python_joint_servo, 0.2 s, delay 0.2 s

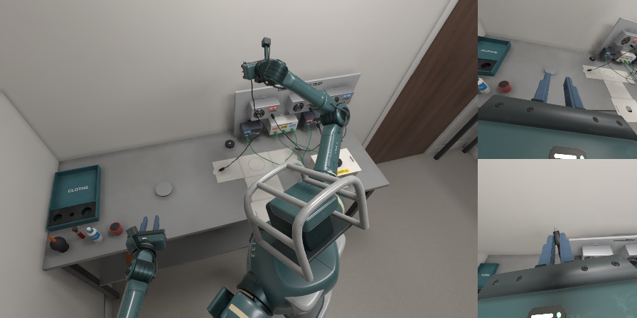R joints 142 63 -98 96 -117 89 50, 509 -438 561, 79 -43 -44, -47 -88 1, 11. L joints 120 71 -123 129 -118 16 35, 477 148 273, 64 -67 -38, -72 -70 1, 27. Torso joints 375. Base. Camera 21 311 1139, 34 -51 -79, -80 -59 3
right.servo_j([2.481, 1.094, -1.717, 1.672, -2.035, 1.559, 0.874])
right.gripper.move(0.011)
left.servo_j([2.091, 1.244, -2.145, 2.255, -2.060, 0.273, 0.618])
left.gripper.move(0.027)
torso.move(0.375)
base.move(0.000, 0.000, 0.000)

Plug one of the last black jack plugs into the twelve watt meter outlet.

right.gripper.move(0.000)
left.servo_j([2.092, 1.243, -2.146, 2.255, -2.058, 0.272, 0.617])
